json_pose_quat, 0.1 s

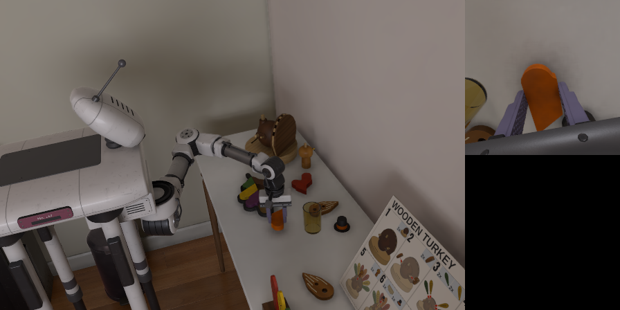R 643 45 48, 0 0 -100, -95 32 0, 43. Base. Camera 301 -1218 1144, 14 84 -52, 96 -24 -12
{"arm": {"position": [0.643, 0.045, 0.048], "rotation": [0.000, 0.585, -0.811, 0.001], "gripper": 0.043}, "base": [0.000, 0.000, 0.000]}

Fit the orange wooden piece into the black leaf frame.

{"arm": {"position": [0.648, 0.077, 0.076], "rotation": [0.000, 0.670, -0.743, 0.001], "gripper": 0.033}}
